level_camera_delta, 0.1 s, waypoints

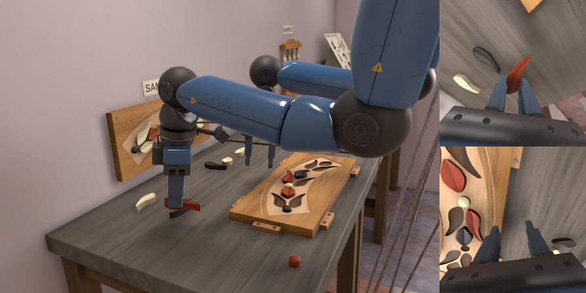R 79 301 827, -9 99 11, -98 -11 17, 45. L -111 298 640, -15 98 9, 13 11 -99, 24. Base. Camera 366, -2 30 96, 100 7 0

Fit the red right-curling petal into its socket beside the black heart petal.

R450500590471493505500 L590500550519473501476 B500500501
